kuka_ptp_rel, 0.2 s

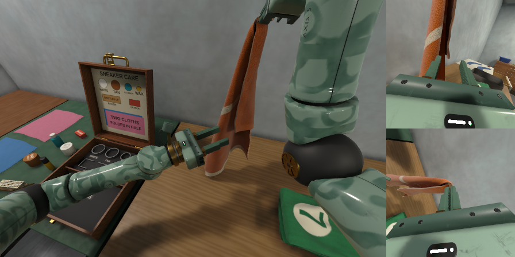R joints 88 -24 -14 91 68 -164 3, 562 -2 565, 81 17 -57, 57 1 82, 3. L joints 35 44 -51 119 -50 -4 101, 494 49 282, 59 -79 17, -80 -60 1, 45. Torso joints 326. Base. Head 17 40. Camera 152 25 591, 73 23 -65, 29 -96 0

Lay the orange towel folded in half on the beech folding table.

R: PTP_REL {A1 0.00, A2 0.05, A3 0.00, A4 -0.01, A5 0.01, A6 0.05, A7 -0.03}
R: GRIP(0.3)
L: PTP_REL {A1 5.12, A2 -2.08, A3 -4.43, A4 -2.46, A5 2.39, A6 -2.56, A7 0.01}
L: GRIP(39.1)
